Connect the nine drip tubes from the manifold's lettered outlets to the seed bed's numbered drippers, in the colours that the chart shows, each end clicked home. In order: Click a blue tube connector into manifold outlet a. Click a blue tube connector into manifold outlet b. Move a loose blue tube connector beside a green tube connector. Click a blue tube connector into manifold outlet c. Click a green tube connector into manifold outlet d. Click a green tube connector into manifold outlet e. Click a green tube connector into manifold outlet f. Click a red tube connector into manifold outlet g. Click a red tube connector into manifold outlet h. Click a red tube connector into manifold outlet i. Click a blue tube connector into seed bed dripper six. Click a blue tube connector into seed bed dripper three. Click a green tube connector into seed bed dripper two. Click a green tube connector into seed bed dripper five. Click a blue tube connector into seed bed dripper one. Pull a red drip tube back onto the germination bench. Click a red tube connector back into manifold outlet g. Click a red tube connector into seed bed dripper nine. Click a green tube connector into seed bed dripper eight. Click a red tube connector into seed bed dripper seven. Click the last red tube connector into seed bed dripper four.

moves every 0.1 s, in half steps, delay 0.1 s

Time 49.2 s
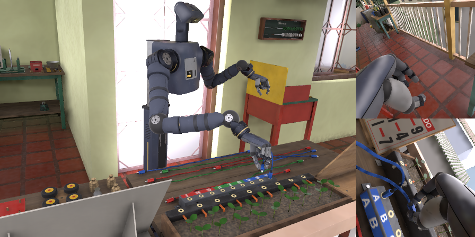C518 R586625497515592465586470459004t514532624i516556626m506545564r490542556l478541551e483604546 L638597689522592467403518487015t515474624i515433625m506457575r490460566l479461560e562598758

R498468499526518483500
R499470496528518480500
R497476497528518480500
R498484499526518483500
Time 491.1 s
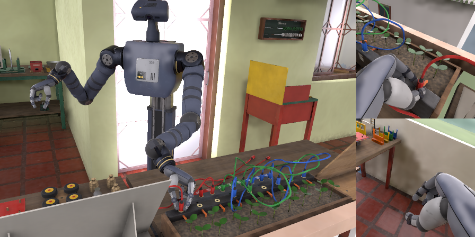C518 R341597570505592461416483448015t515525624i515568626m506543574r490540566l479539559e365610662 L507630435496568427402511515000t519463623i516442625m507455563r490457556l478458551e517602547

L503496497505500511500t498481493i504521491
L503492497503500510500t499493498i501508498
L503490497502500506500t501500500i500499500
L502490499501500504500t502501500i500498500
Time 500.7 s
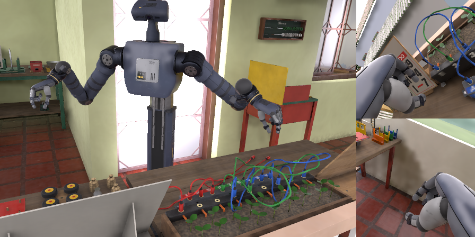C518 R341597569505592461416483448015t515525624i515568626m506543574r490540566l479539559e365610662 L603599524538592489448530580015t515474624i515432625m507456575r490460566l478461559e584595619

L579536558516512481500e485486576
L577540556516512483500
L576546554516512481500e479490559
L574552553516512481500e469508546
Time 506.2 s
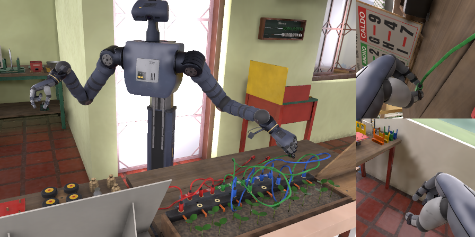C518 R341597570505592461416483448015t515525624i515568626m506543574r490540566l479539559e365610662 L634637550556582512466510593002t513465625i516442626m507455563r490459557l478459551e568604640

L421460467489496528500t502486496i502512496
L419468466489496528500t502485495i502514495
L416474464488496526500t502484494i502515494
L416478462488496526500t502486495i501514495e493516475
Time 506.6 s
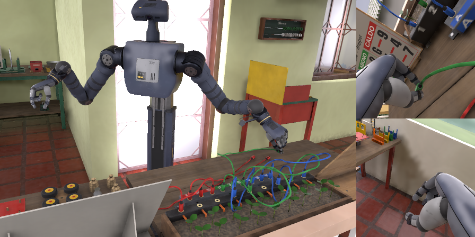C518 R341597569505592461416483448015t515525624i515568626m506543574r490540566l479539559e365610662 L616629542538592505461511591002t513465625i516442626m507455563r490457556l478459551e567606637

L416478462488496526500t502491497i501509497
L417480462487496528500t503489497i502511497
L417484462487496528500t502490498i501508498m500501501
L417484460488496526500r500500501l501500501
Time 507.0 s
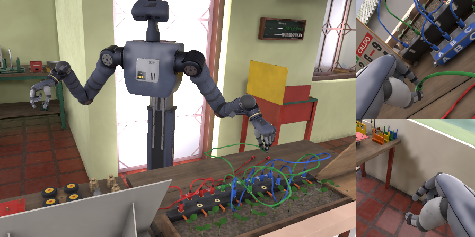C518 R341597570505592461416483448015t515525624i515568626m506543574r490540566l479539559e365610662 L596624534519598497456512589002t513465625i516441626m507455563r490457556l478459551e565610630

L417484460488496526500i501509497m500501502
L416484458488496526500t502491497
L416484458486496526500
L418484457486496526500
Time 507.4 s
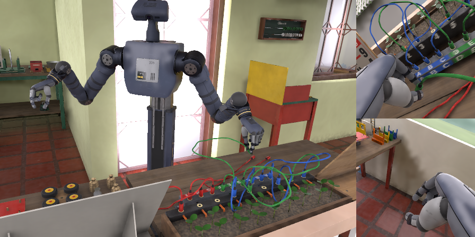C518 R341597569505592461416483448015t515525624i515568626m506543574r490540566l479539559e365610662 L577621524500599488451511586001t513465625i516441626m507456565r490457557l479458552e560616621

L418484456488494526500
L420484455488494526500
L420484455486494526500
L421484453486494524500
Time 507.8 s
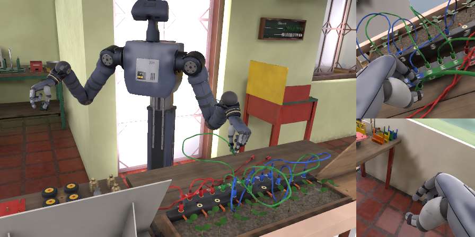C518 R341597569505592461416483448015t515525624i515568626m506543574r490540566l479539559e365610662 L558617514481596478445509583002t513465625i516441626m507456565r490457557l479458552e552621611

L421484451486492524500
L423482450488490524500
L424480448488488524500e464508458
L425480445487486522500e482502461
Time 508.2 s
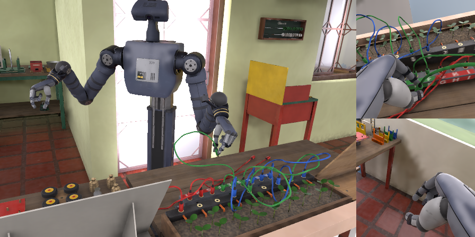C518 R341597569505592461416483448015t515525624i515568626m506543574r490540566l479539559e365610662 L540613502466588466438506578002t513465625i516441626m507456565r490457557l479458552e540625600

L427480445487484520500e488498462
L430478440486482518500e473498453
L432476437488480516500e471494444
L433474435491478513500e479486435
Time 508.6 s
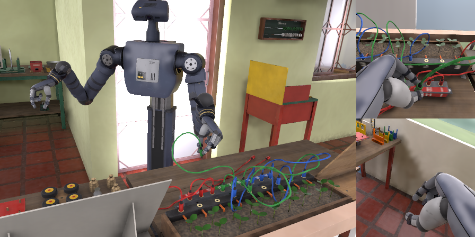C518 R341597570505592461416483448015t515525624i515568626m506543574r490540566l479539559e365610662 L524608489459578453428504569002t513465625i516441626m507456565r490457557l479458552e535625591

L440474431492474510500e472480427
L449474425494472508500e468476419
L458474418496472507500e469468415
L475478412495472505500e466462420
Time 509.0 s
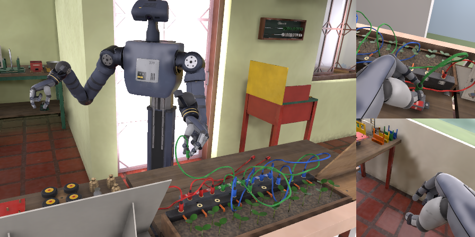C518 R341597570505592461416483448015t515525624i515568626m506543574r490540566l479539559e365610662 L511602472464573442415501553002t513465625i516441626m507456565r490457557l479458552e529621575

L492488409497472503500t501489497e482456424
L512506414498472501500t501488497i502511497e489460437
L533528423498472501500t501487496i502513496m500499499r500500499l500500499e488470456
L541552437499472502500t502486495i503514495e485482475
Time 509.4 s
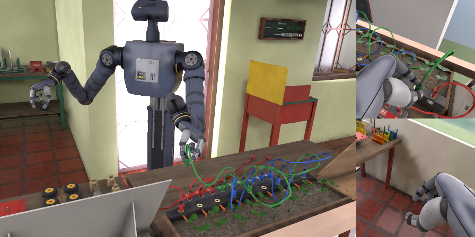C518 R341597569505592461416483448015t515525624i515568626m506543574r490540566l479539559e365610662 L512601453477571434406500534001t512464625i516441627m507456565r490457557l479458552e524612558

L542570454498470501500t502485495i502516495m500499498e486490487
L531578469500470500500t503483494i503517494r500499499e493490489
L520572480500472500500e498488486
L513558488500474500500t503484495e494488485
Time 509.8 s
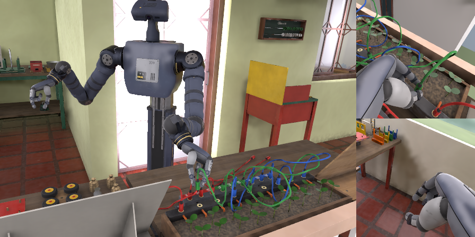C518 R341597569505592461416483448015t515525624i515568626m506543574r490540566l479539559e365610662 L520616443491571430401500512001t512464624i516441627m507455563r490457556l478458551e522608553

L507540494500478500500t503486496i501515495e490486484
L501524498500484500500t503491498i500510497e491490488
Lt503492498i500508497m500501501e495494495
Lt503491497i501509497r500501501l500500501
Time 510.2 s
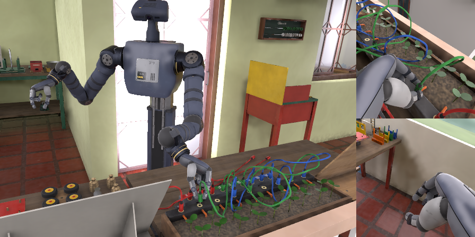C518 R341597569505592461416483448015t515525624i515568626m506543574r490540566l479539559e365610662 L521624441502571429400500497002t512465625i516441627m507455563r490457556l478458551e520606550

Lm500501502
hold
hold
hold
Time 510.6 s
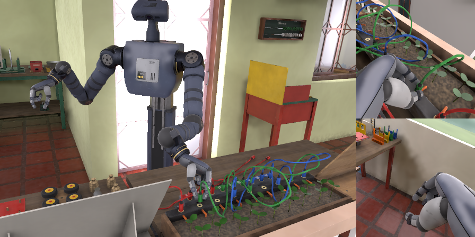C518 R341597569505592461416483448015t515525624i515568626m506543574r490540566l479539559e365610662 L521624441502571429400500498001t513465624i516441626m507456565r490458557l478458552e520606550

hold
hold
L501504504496500501500
L500510506494500500500
L499512504496500499500
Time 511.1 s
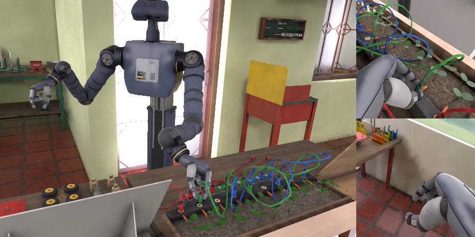C518 R341597569505592461416483448015t515525624i515568626m506543574r490540566l479539559e365610662 L521624442502569428400500498001t513465624i516441626m507456565r490458557l478458552e520606551

L498510501
L500510500
L500510500499500498500
Lt501490497r500500501
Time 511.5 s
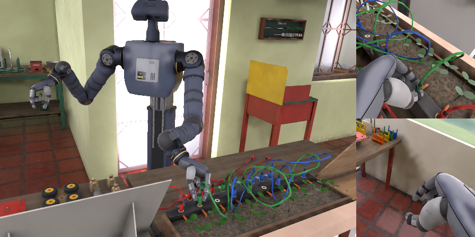C518 R341597570505592461416483448015t515525624i515568626m506543574r490540566l479539559e365610662 L521626442502568427400500498001t513465624i516441626m507456565r490458557l478458552e520607552

Lt500488497i502511497r500499500
Lt500487496i502513496m500499499
Lt500486495i502514495r500499499l501500499
Lt501485495i503516495r500500499
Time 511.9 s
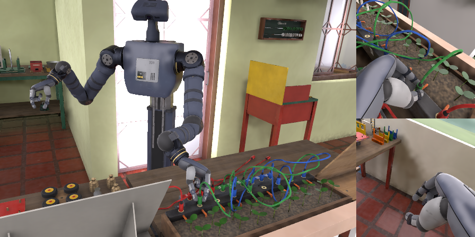C518 R341597570505592461416483448015t515525624i515568626m506543574r490540566l479539559e365610662 L521626442502568427400501498001t513464624i516441626m507455564r490457557l478458552e520607552

Lt501483494i503517494m500500499
hold
Lt502484495
hold
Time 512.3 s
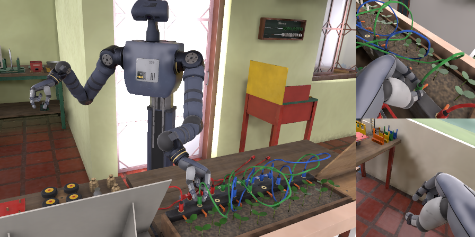C518 R341597570505592461416483448015t515525624i515568626m506543574r490540566l479539559e365610662 L521626442502568427400501498001t513464624i516442626m507455563r490457556l479458551e520607552

hold
L502508501t502479492i503520492
L504510501501500498500t502478492i503521492
L504514501
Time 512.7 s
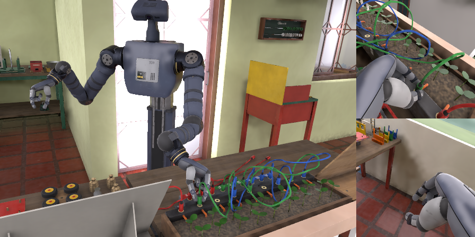C518 R341597570505592461416483448015t515525624i515568626m506543574r490540566l479539559e365610662 L521626442502568426400501498001t513464624i516442626m507455563r490457556l479458551e520607552

L502518499501500496500
L502522499502500493500
L502524501502500493500
L502524501
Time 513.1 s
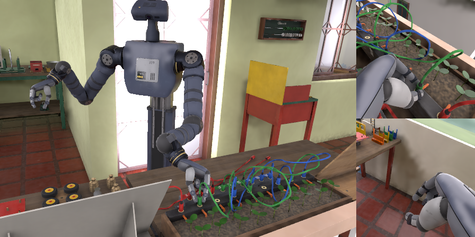C518 R341597570505592461416483448015t515525624i515568626m506543574r490540566l479539559e365610662 L521627442505567426400505498001t514464624i516442626m507455563r490457556l479458551e520607552

L502522499504498499500t503479492i504522490
hold
hold
hold
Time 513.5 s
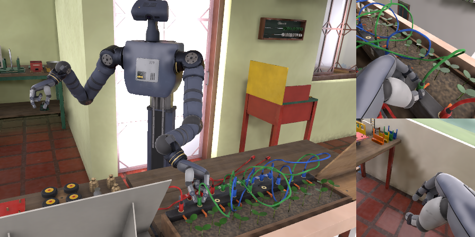C518 R341597570505592461416483448015t515525624i515568626m506543574r490540566l479539559e365610662 L521628443506567426400506497001t516464625i520442626m507455563r490457556l479458551e520607552

hold
L506518498
L506516498
L506512498502500501500t500480493i499521492
L508506498503500503500
L506502498503500505500
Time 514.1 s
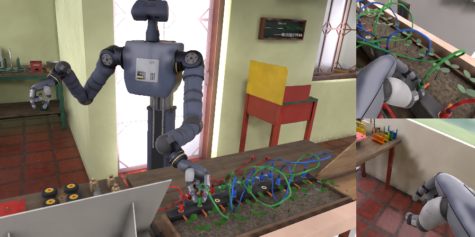C518 R341597570505592461416483448015t515525624i515568626m506543574r490540566l479539559e365610662 L521628442505567426400505498001t516464625i517442626m507455563r490457556l479458551e520608552

L501500498502500508500
hold
hold
Lt502482494i503519493r500500499
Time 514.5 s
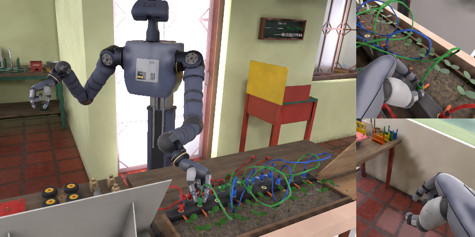C518 R341597569505592461416483448015t515525624i515568626m506543574r490540566l479539559e365610662 L522627442503568427400502498001t515465625i516442626m507455563r490457556l479458551e520608552

Lt502480493i504521492
hold
Lt501489497i501512496
Lt500499500i493501499
Lt501501500i493497500
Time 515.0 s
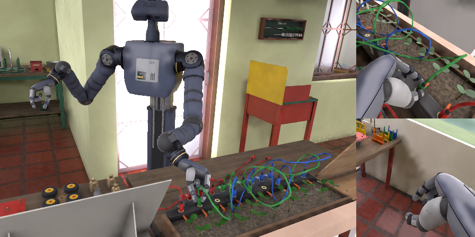C518 R341597570505592461416483448015t515525624i515568626m506543574r490540566l479539559e365610662 L521627442503568427400502498000t514465625i524444627m507455563r490457556l479458551e520608552

Lt502502500i497497500
L502502499t501503500i499496500
Lt500506499i498493499m500500502r500501502l500501501
Li498495499m500502504r500503503l500501503
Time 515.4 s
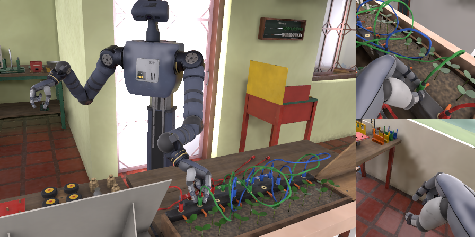C518 R341597569505592461416483448015t515525624i515568626m506543574r490540566l479539559e365610662 L521628442503568427400502498005t515468625i517439627m507455563r490457556l479458551e520608552

Lt500502499i499498499m500501507r500502506l500501503
Lt500499500m500500504r500501504l501501506
Li500501500m500500502r500500503
L499498498502500501500m499500502r500500502l500500503
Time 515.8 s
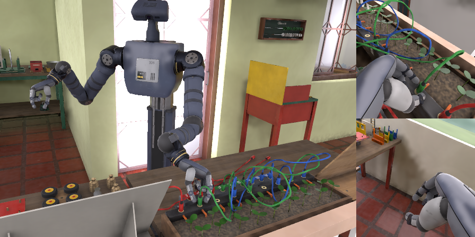C518 R341597569505592461416483448015t515525624i515568626m506543574r490540566l479539559e365610662 L522628442503568427400502498011t515471624i515435625m507456569r490460561l479460555e520608552

L501496496505500503500i500501500r500500502l500500502
L501496496507500502500m500500502r500500502
Lm500500502r500500502
Lm500500502r500500502
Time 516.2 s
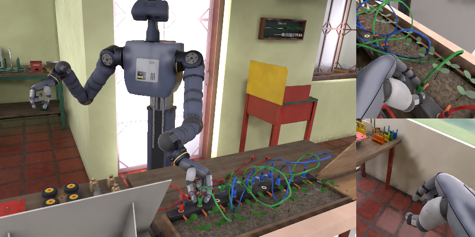C518 R341597569505592461416483448015t515525624i515568626m506543574r490540566l479539559e365610662 L522627442502571429400500498009t515470624i515435626m506457571r490460564l479460559e520606551

Lm500500502
Lt500495500i500506500m500500502
hold
Lt500495500i501506500
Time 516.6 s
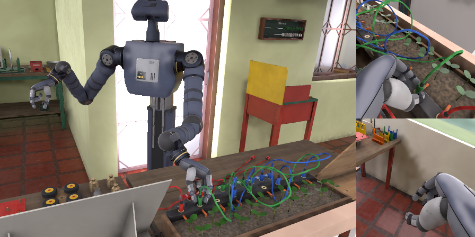C518 R341597569505592461416483448015t515525624i515568626m506543574r490540566l479539559e365610662 L522627442502571429400500498006t515468624i515439626m506457573r490460566l479460559e519606551

Lt500501500i501506500
Lt500497499i501505499
Lt501491497i501509496m500500498r500500498l500500499
Lt502485495i502512494m500500497r500500497l500500497
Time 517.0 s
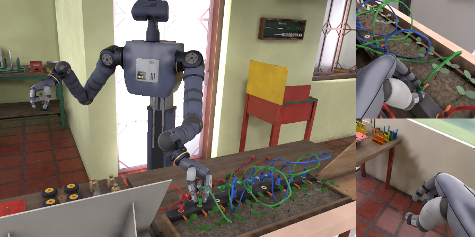C518 R341597570505592461416483448015t515525624i515568626m506543574r490540566l479539559e365610662 L522627442502571429400500498003t515468625i516442626m506457574r490460566l479460559e519606551

Li502511496m500500497
Lt501487496m500500497r500500497
Li502512496m500500497r500500497l501499498
Lm500500497l501499498
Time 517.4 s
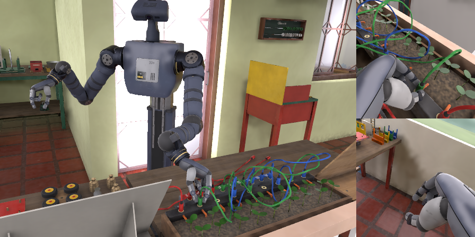C518 R341597569505592461416483448015t515525624i515568626m506543574r490540566l479539559e365610662 L522627442502571429400500498001t515466624i516442626m506457570r491460562l479460556e519606551

Lm500500497r500500497l501499498
Lm500500497l500500498
Lt501491498i501510497m500500497r500499497l500500498
Lt501493498i501508497m500500497l500500498
Lt501494499i501507498m500499498r499499499l500499498
Lt501495498i501506498r499498500l500499499
Lt501495499i501505499m500499501l500500501
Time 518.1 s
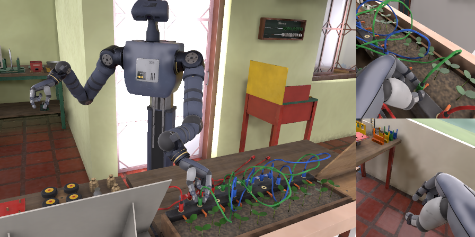C518 R341597569505592461416483448015t515525624i515568626m506543574r490540566l479539559e365610662 L522627442502571429400500498002t515466624i516442625m507456564r490459557l479459552e519606551

Li501504499m500500502r500499501
Lt501496499r500501502l500501502
Lm500501502
Lr500501502l501500502
Lm500500502l501500501
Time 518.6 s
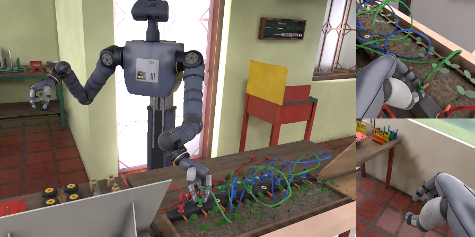C518 R341597569505592461416483448015t515525624i515568626m506543574r490540566l479539559e365610662 L522627442502571429400500498003t515466624i516442626m507456566r490459559l478460554e519606551

L499500498i500504499
L499502496r500500501l500500501
L501502496t500497499m500500501
hold
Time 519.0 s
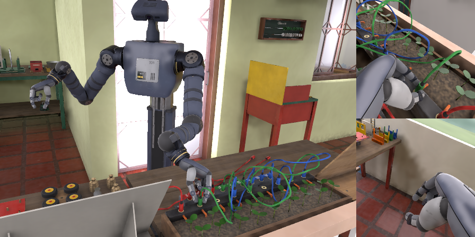C518 R341597570505592461416483448015t515525624i515568626m506543574r490540566l479539559e365610662 L522627441502571429400500498003t515466624i516441626m507456568r490459561l479460555e519606550

hold
hold
L500502500t501492498i501507497
L501502504t502487496i502512495m500500499r500500499l500500499
L502500508t502485496i502514495m500500497r500500497l500499498
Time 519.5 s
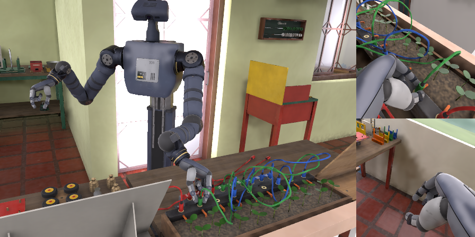C518 R341597570505592461416483448015t515525624i515568626m506543574r490540566l479539559e365610662 L522627441502571429400500498003t515467624i516442626m507456568r490459561l478459555e519606550

L502496506
L499492502m500500497r500499497l500499498
L488490501m500500497l500499498
L473488501t500489496i502512496r500499498e497492490
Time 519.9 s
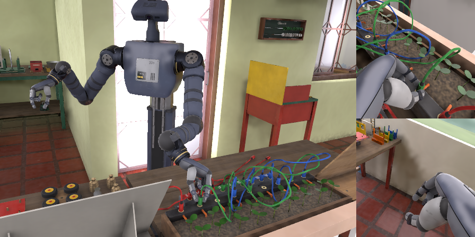C518 R341597569505592461416483448015t515525624i515568626m506543574r490540566l479539559e365610662 L522627442502571429400500498001t516465624i516443625m507456566r490459558l478459553e520607551

L458492499t500491497i502509497m500499498r500499498e496486485
L451498494e481484484
L452500490e471484485
L460502488
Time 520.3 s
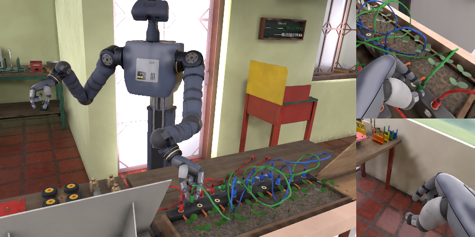C518 R341597569505592461416483448015t515525624i515568626m506543574r490540566l479539559e365610662 L514625442502571429400500498002t516466624i516442626m507455563r490457556l478458551e517604549

L472502489
L486504493
L495502497
hold
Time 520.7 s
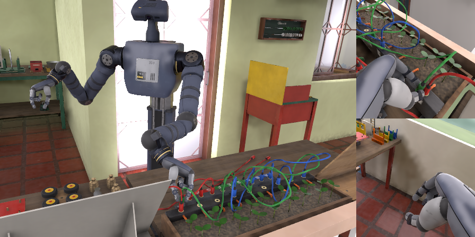C518 R341597569505592461416483448015t515525624i515568626m506543574r490540566l479539559e365610662 L507626439502571429400501498002t515466624i517442626m507455563r490457556l478458551e512601546

L500500500
hold
hold
hold
